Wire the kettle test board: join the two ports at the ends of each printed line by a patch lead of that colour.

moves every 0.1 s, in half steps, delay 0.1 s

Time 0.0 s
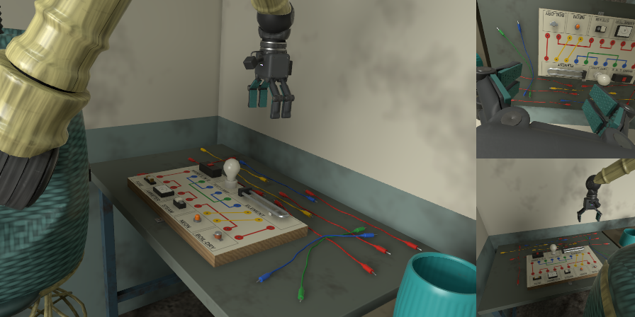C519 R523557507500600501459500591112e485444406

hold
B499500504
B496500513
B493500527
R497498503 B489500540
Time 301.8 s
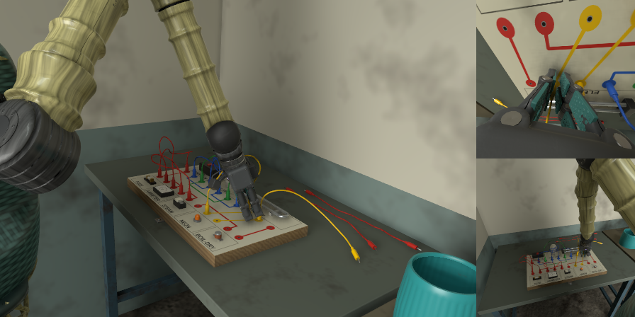C519 R517626507537593509476500597010e444464500

R501518501498500504500
hold
R500512500500498503500
R500508500
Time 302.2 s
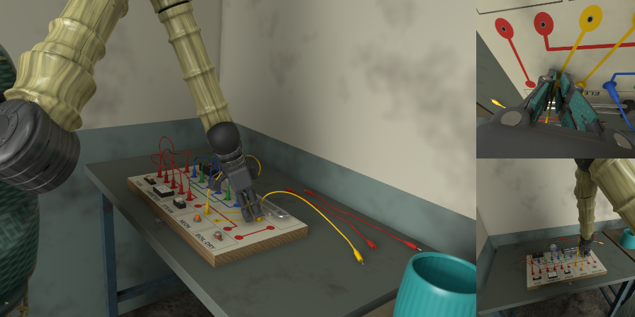C519 R517626507537593509476500597010e444465501

R500504500499500501500
R500500500500500500513
hold
hold
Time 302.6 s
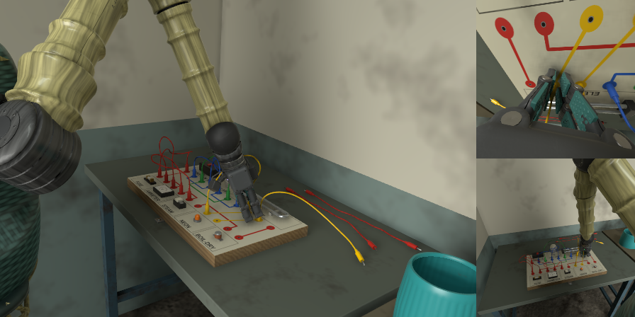C519 R517626507537592509476500597019e442465502

hold
hold
hold
R489482497498500507500
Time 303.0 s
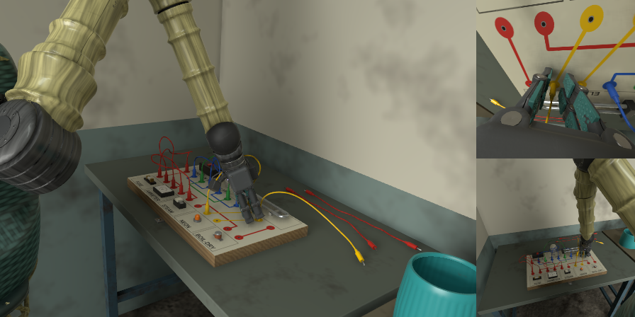C519 R517626507537592509476500597024e443465502

R478462493495500515500
R474450491496500520500
R472448493496500520500e614434336
R469446495495500521500e598452345
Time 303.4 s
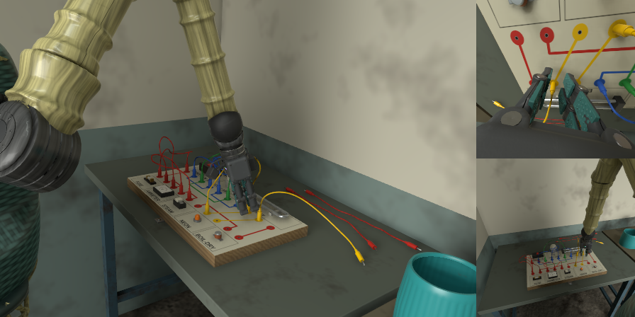C519 R513618505527596507476500597024e457453482

R469444495493500522500e581468357
R471438488493496528500e582480354
R473432484490492533500e582492354
R485432481485486537500e575504377
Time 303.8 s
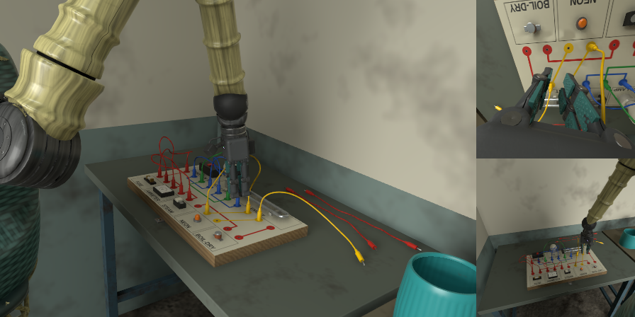C519 R507606503510599502474500597024e474445451

R527456473477468537500e581530422
R568482468468452537508e600556459
R594502461463444533500
R603506459462442529511
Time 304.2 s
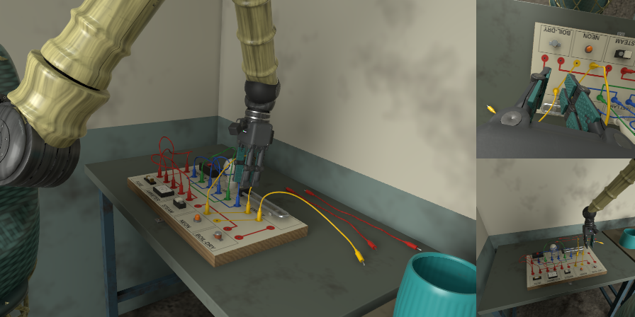C519 R515598497487598483449508586032e492450432

R603502456458442522500
R603500456454440514507e537552571
R607502458451440509500e522548585
R613504455450442504507e508544595
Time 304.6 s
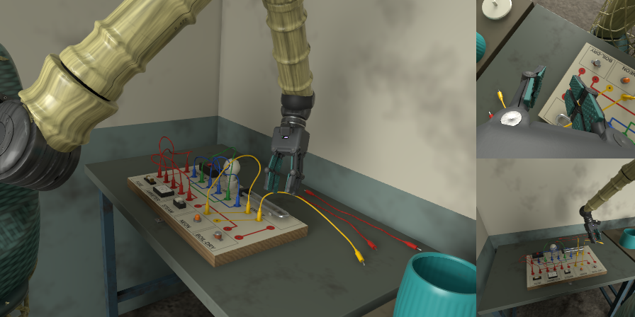C519 R537599487487585448417519552047e506463440

R616504455449444497500e496540600
R613508458449444492504e487540600
R607526461454446488500e489548601
R598548463458452484500e493560600
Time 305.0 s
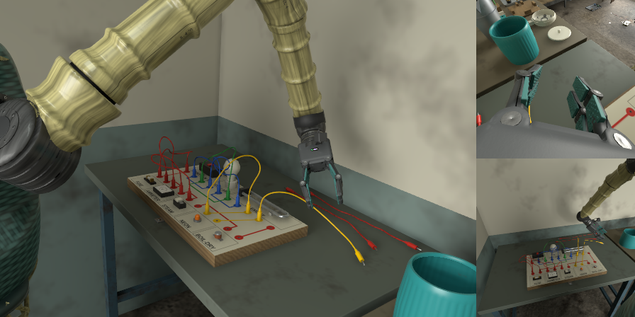C519 R561601478515561422405531507059e507472458

R584570471468460483500e501570594
R564580478478468485500e505576581
R545572484485478486500e508570563
R528556489489484491500e506554543
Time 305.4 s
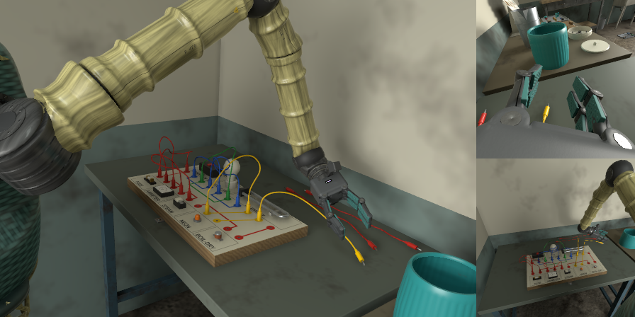C519 R577616472540541418411539476059e508487477

R512530495e503530524
hold
R499498501
hold
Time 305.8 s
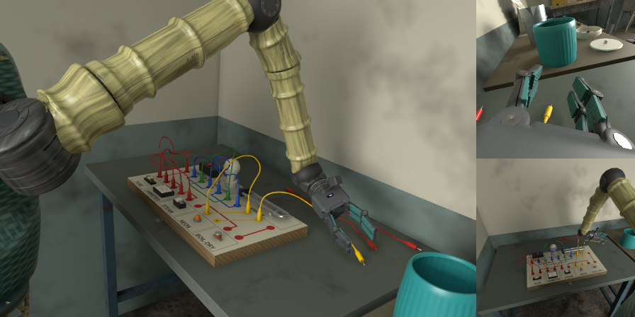C519 R580621471545537419414540470059e509494483

R500500500
hold
hold
hold
hold
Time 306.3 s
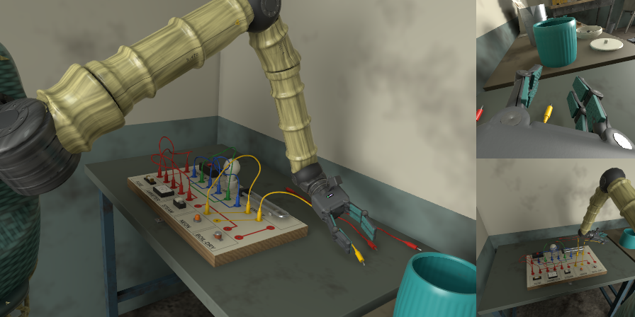C519 R580621471546537419414540470059e509494483

R503506506501500510493
R506512513500500524479
R513516521501502537500
R516522524502504544483e548522449
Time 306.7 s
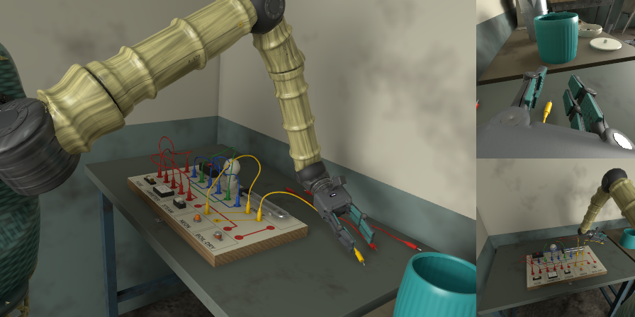C519 R581623473541542419409530470037e511495481

R516526524505504544500
R515530519503504540500
R508530512501502526500
R500530506
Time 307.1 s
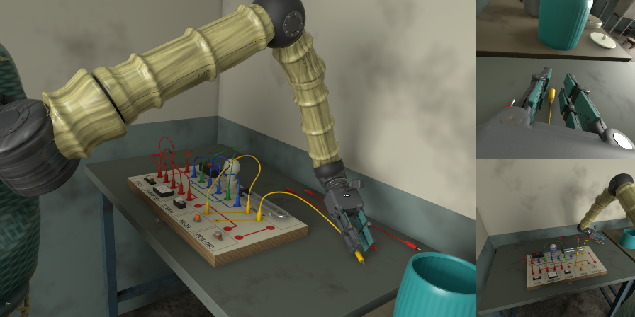C519 R584629477524554419404502473026e520501471

R499516501501500501500
R497504500
hold
hold
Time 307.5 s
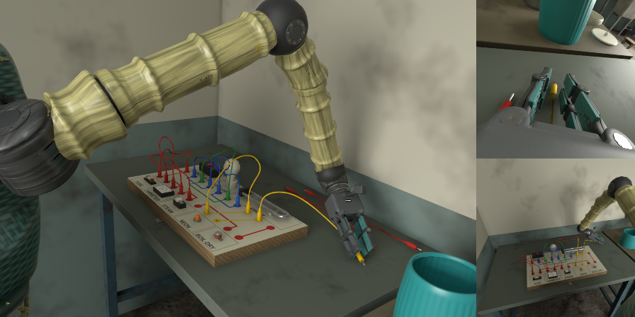C519 R584632478522555420404500473026e522505471

hold
hold
hold
R499496501
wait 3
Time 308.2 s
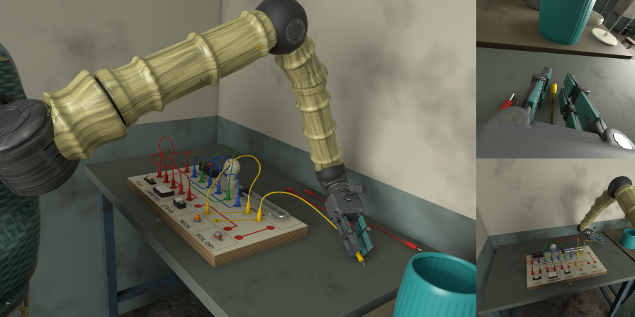C519 R584632478523555420404500473026e522504471

R500500500500500500474
hold
R497498500
R497498500
hold
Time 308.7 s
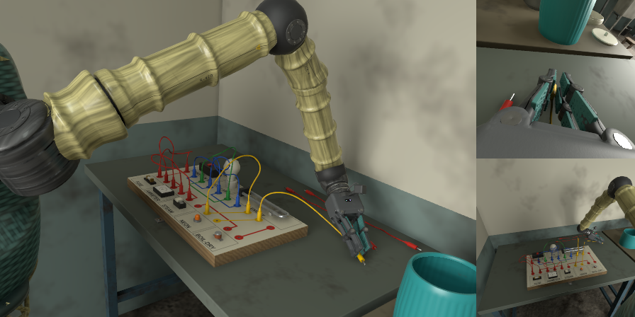C519 R584632478522555420404500473010e522504471

hold
R499486501
R497464500e497476484
R491438502503502500500e493454471
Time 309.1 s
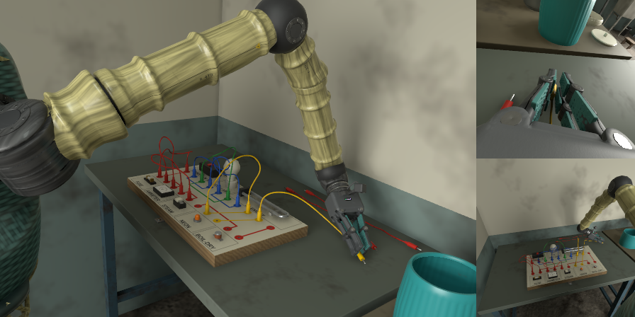C519 R584630478523555420404500473010e522504471

R483420502506504500500e487438461
R473406506511506498500e477422453
R463396506516508494500e468410446
R451392509522510486500e455400441
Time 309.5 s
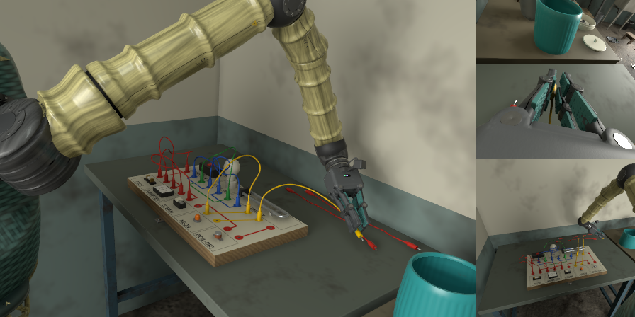C519 R580613479521560423403503476010e519491463

R441396510527512476500e444396437
R428408513531512472500e434396435
R416422517537512469500e426398438
R401442519541512468500e420406440
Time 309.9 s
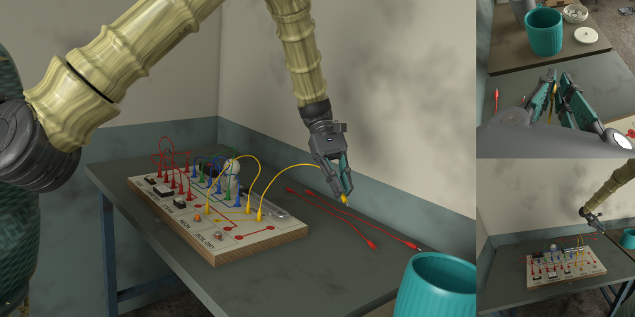C519 R567592481528571435404525486010e507468450

R391460520543510470500e419418446
R387476521541508477500e423430450
R387484521540506485500e431442449
R384488521543506494500e442450439
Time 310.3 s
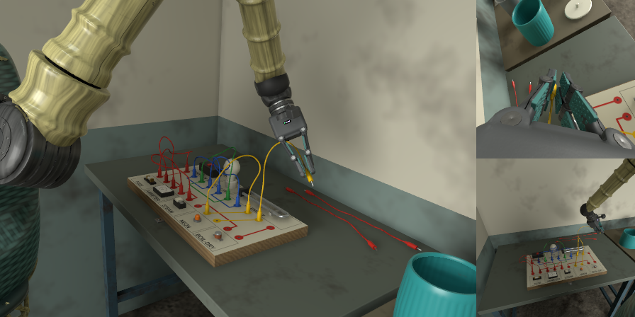C519 R544585485540581457411546503010e489450439

R383490522542506502500e459462427
R384496523545506511500e478476415
R385508525549508518500e498490408
R394526528550510523500
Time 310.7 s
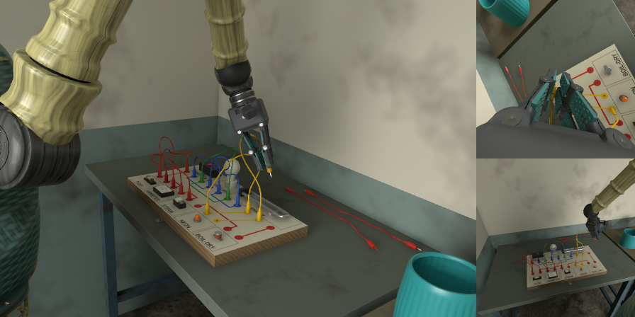C519 R519583490537591483411540522010e479441425

R403548530550510525500
R423572534545510527500
R447590534540510526500
R463586525530508519500e502510587
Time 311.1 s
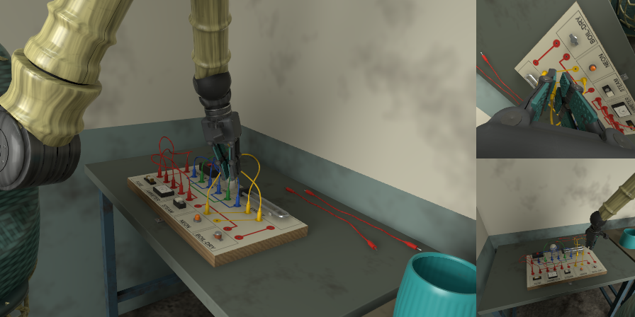C519 R500595497521597514409514539010e480441417

R473564508518504511500e484504584
R473542494510502505500e494506556
R475536490505502503500e539524511
R482538492505502503500e579544477
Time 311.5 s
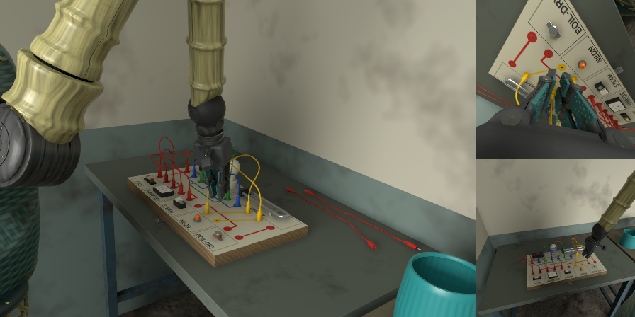C519 R494607498515596525410503543010e480443433

R486540496505502503500e589554471
R490542504e592562480
R493542507503500500500e587564486
R498528504
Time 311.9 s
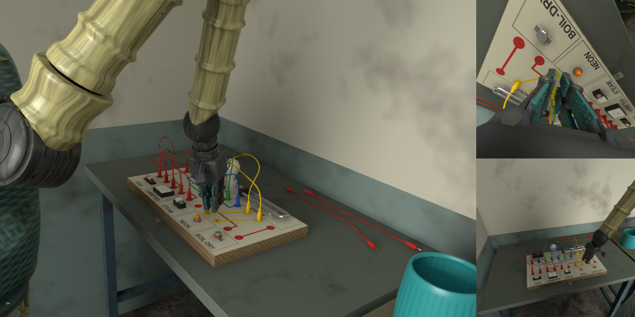C519 R491616498513595527410500544010e497454428

R501510501
hold
hold
hold
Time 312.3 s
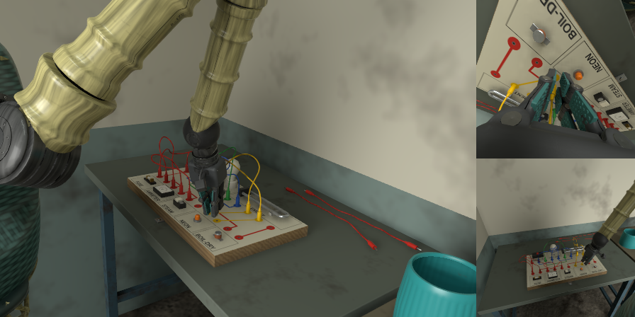C519 R491619498513595528410500543010e504459427

hold
hold
hold
R500508500
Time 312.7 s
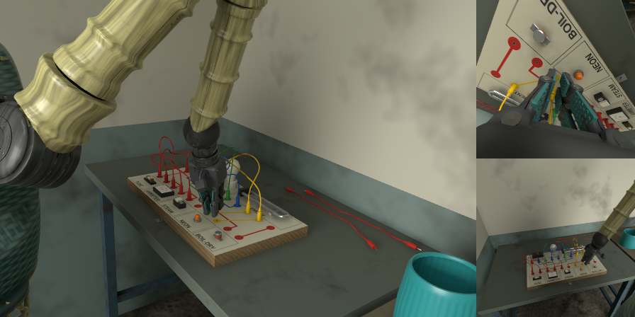C519 R491619498513595528410500543010e504459427

R501516499
R503518500
R500516500
R497514500
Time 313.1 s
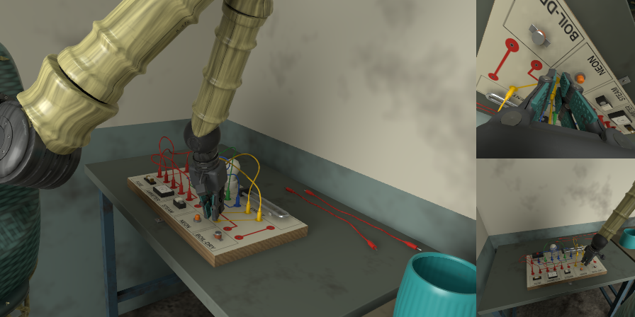C519 R492622498513595528410500543010e508462427

R499512501
R500508500
hold
hold
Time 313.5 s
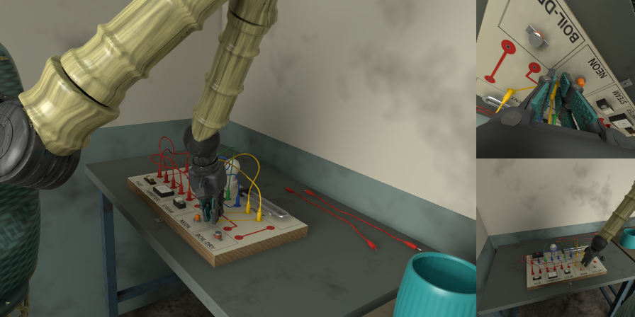C519 R491624498513595528410500543010e511466427

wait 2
R500506500
R500512500
R500514500497502500500
R501516501
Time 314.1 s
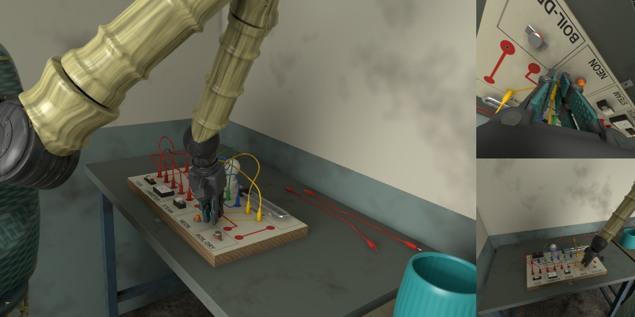C519 R491625498513595528410500543010e513467427

R501518501496500501500
R501518501
hold
hold
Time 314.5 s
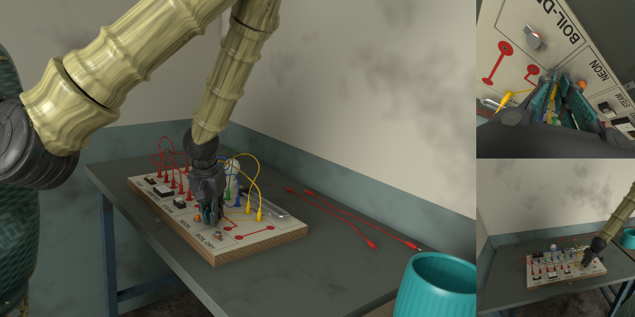C519 R491626498514595528410501544010e514469428

R501512499497500503500
R501506499499500501500
R501504499
R499500499500500500513e497498503
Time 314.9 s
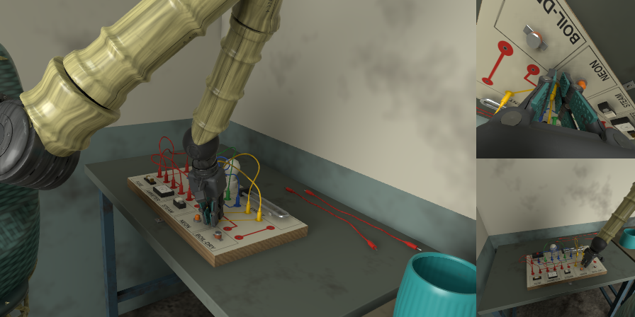C519 R491626498514595528410500544010e514469427

hold
R500500500
hold
hold
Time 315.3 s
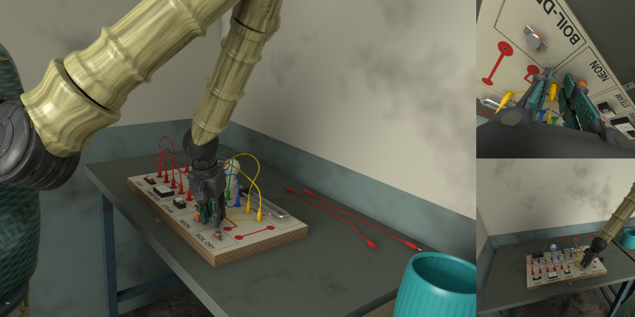C519 R491626498514595528410500544023e514469428

hold
R494478487493500504500e461462505
R490458477483500508500e421426511
R486448478481500509500e409418515
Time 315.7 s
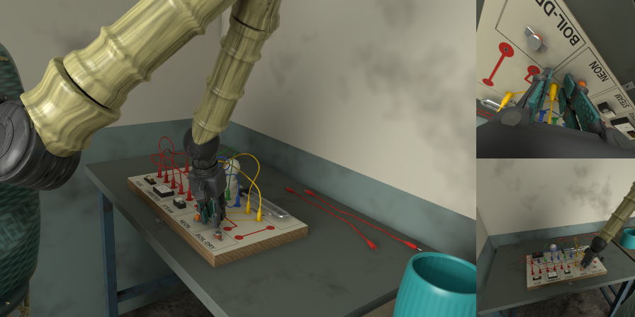C519 R491625497512596526410500544023e511466428

R487452482483502508500e431440498
R491456484484502506500e475474460
R491458481485502508500e515502430
R491450484481510509500e525510429
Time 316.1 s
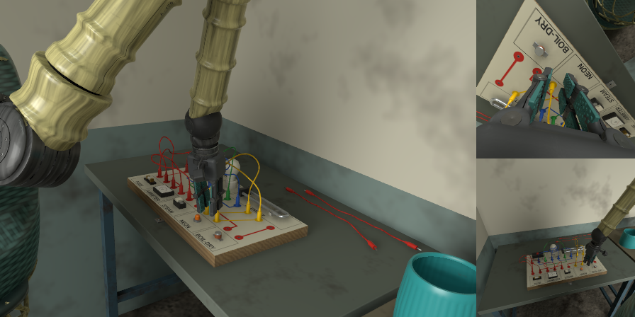C519 R489615493508599514411501545023e498454426

R494432503474530510500e509504457
R496418525467548511500e496498490
R499416541465560512500e489494518
R503422545469566514500e487494533
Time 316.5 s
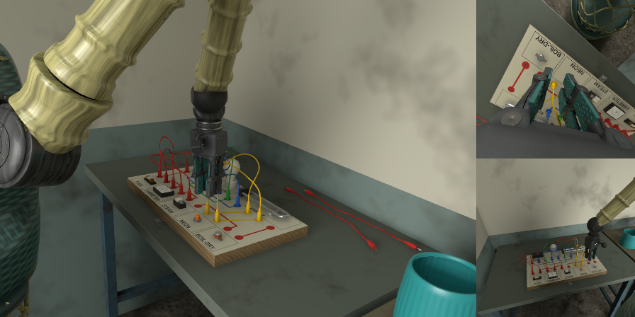C519 R488601493501600496421503561023e500454416

R504426550472566517500e492498534
R504428553475566520503e501504531
R508436560480568523500e511510525
R515446567487570525506e520516517
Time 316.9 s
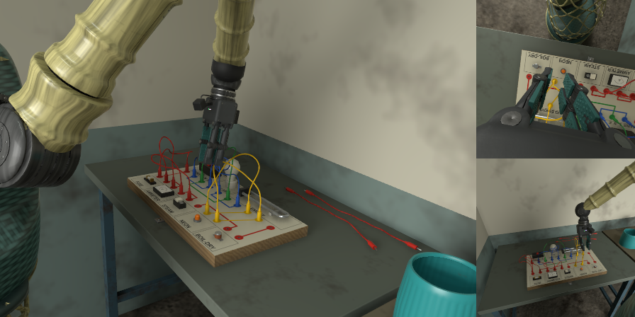C519 R488584503482596479457511589024e498453422

R521458578496570525500e529526509
R525468588504568523506e535530501
R530480599514568522500
R535490608522568518506
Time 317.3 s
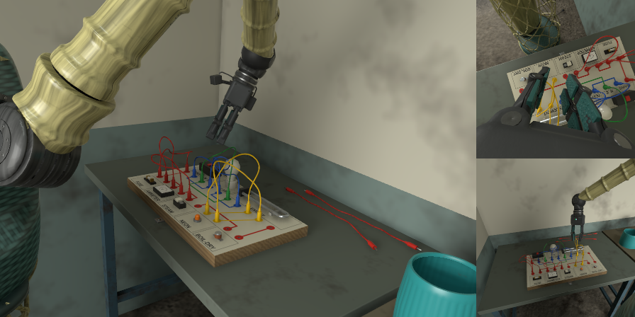C519 R492574519457590492503511599036e503458424

R541502611526564514500
R546514612528560513504e545544500
R554528605529554512500e555558502
R563542594526548511503e561570505
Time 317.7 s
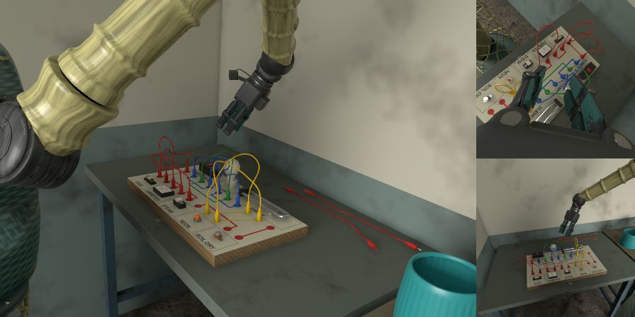C519 R500574542450582528546498589047e511465425

R571556582523540514500e570588507
R573564569522530515500e578604506
R576574555520522517500e581620500
R577580544517516519500
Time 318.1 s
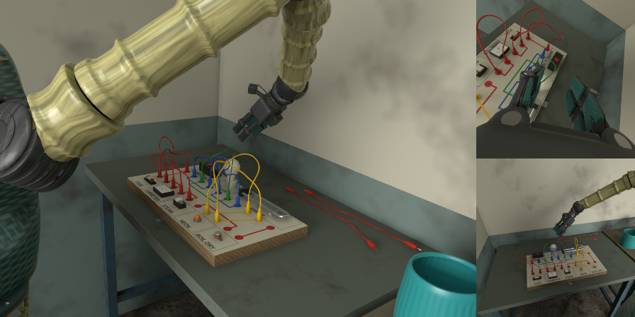C519 R514584560454570555570490571050e525482427

R576582537516512521500e562622509
R576582534516510521500e541598528
R576582534516510521500e524578548
R575582535515512519500e518576559
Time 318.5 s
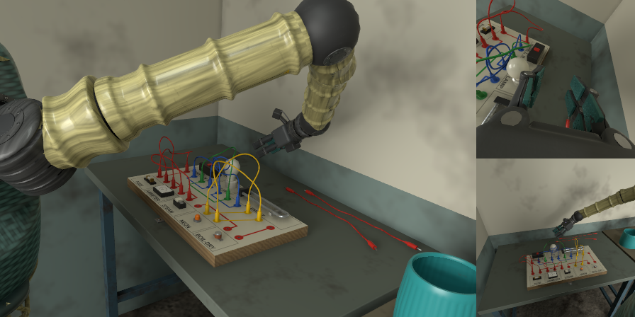C519 R531600569449555566577494564050e537506430

R572582535516512518500e521592548
R568578531515510516500
R557566522512508513500
R542546516509508510500
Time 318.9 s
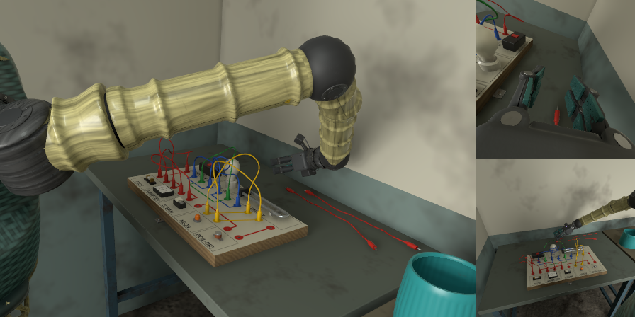C519 R546617576447541575581498558050e541524441

R519524510
R504508502501502501500
hold
R499502499
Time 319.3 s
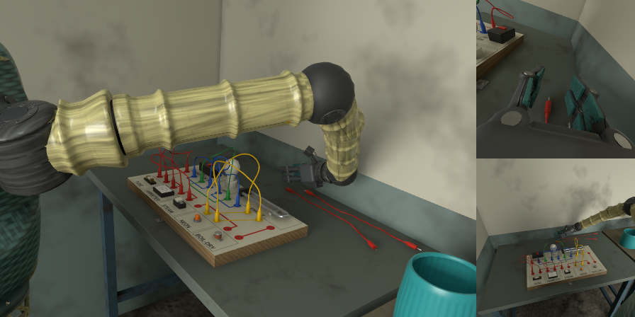C519 R552623578447534578583500556050e543533444

hold
hold
hold
R503512495503496500488
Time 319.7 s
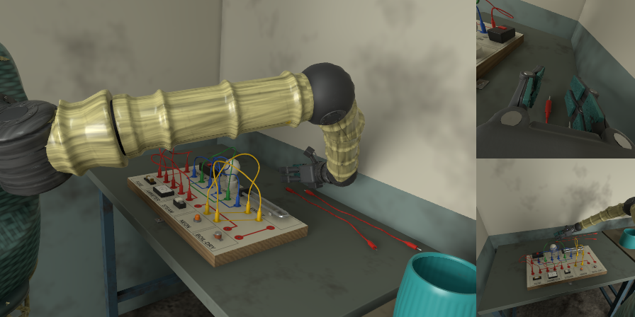C519 R552623578448534578583500556050e543533444

R509526489504494502476
R514540485504492504500
R512542486504492504491
R506536492
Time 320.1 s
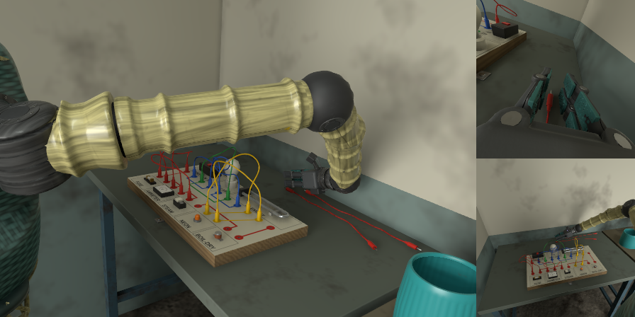C519 R554628576444532576581500559026e543538445

R501526499
R499514499
hold
hold
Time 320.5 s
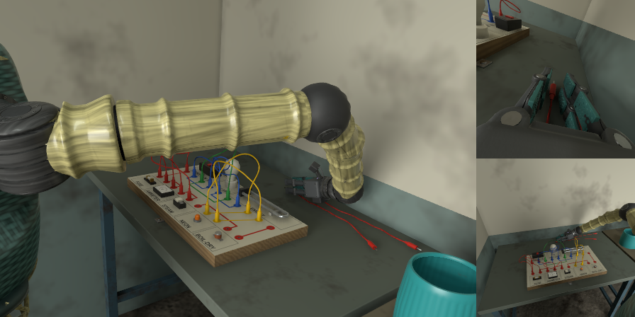C519 R555633575442530576580499561025e543543447

hold
hold
R499508501
R499506501497500500490
R499506501499500499490
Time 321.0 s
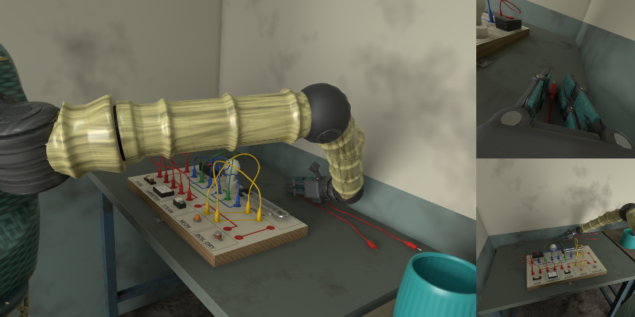C519 R555633575442530576580500561024e543543447

R500506500499500499490
R499506499497500500492
R500506500497500500493
R499506499499500499494
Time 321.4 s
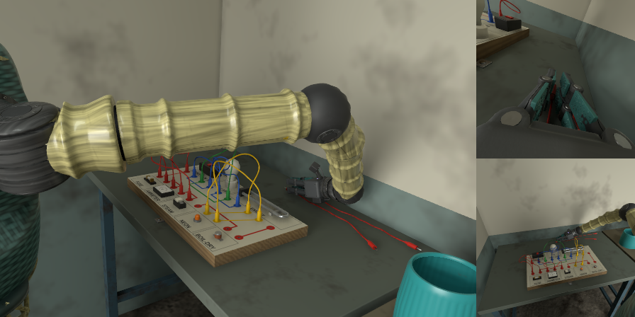C519 R555633575442530576580500561011e543543447

R499502499497500497495
R499482499496500498495
R499458499493498495500
R499440496482496486500e492430488
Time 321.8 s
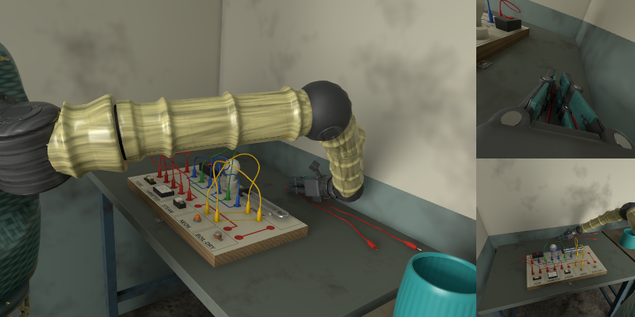C519 R555631575443531576580500561010e543542446

R498440491470496476500
R499444487462496470500
R501448486457494464500
R502450485451494461500
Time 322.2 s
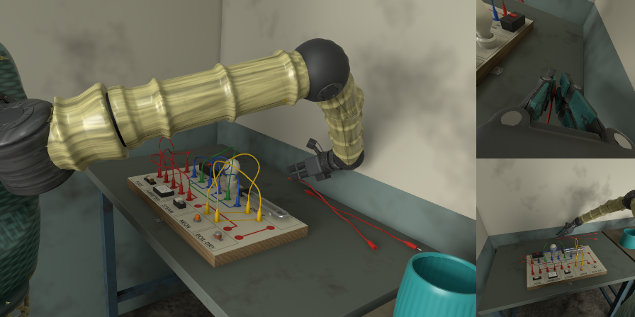C519 R555619573448556565578500563010e540523447

R502450485450494459500
R504452483451494458500
R507450481453494456500
R506450473453494456500
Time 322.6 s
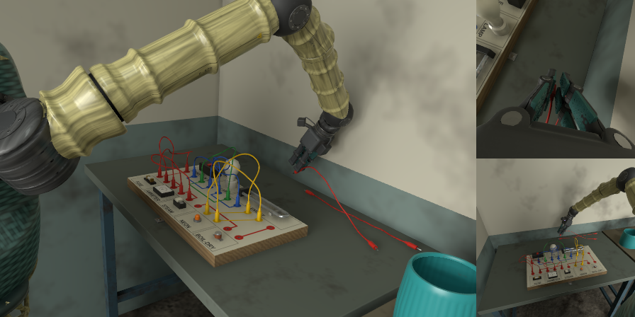C519 R556609569467586538575499566010e522495463

R506450462453492456500
R511452434454490458500
R515456406460488461500
R516468386470486470500
